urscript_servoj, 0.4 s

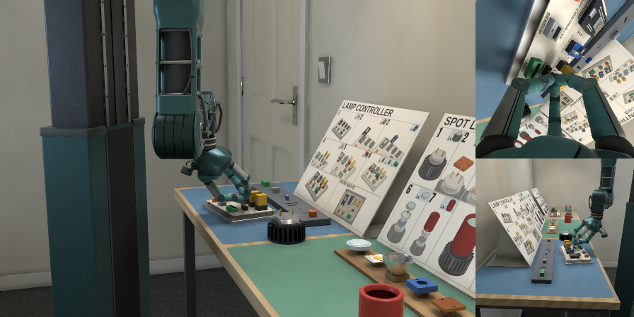R joints -101 -18 123 -3 -105 58, 122 248 56, 50 44 -75, 53 53 67, 1, tips 0 -9 151, 8 5 150, -7 4 150. Torso joints 744. Base. Camera 508 -1041 378, -29 94 -17, 96 29 -1
servoj([-1.7708, -0.3180, 2.1417, -0.0470, -1.8383, 1.0059])
rq_move(252)
set_thumb([0.000, -0.009, 0.151])
set_index([0.008, 0.005, 0.150])
set_middle([-0.007, 0.004, 0.150])
set_torso([0.744])
set_base([0.000, 0.000, 0.0000])

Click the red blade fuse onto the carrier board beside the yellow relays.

servoj([-1.7697, -0.3178, 2.1324, -0.0459, -1.8303, 1.0054])
rq_move(255)
set_thumb([0.000, -0.007, 0.150])
set_index([0.006, 0.004, 0.149])
set_middle([-0.004, 0.003, 0.148])
set_base([0.000, 0.000, 0.0002])
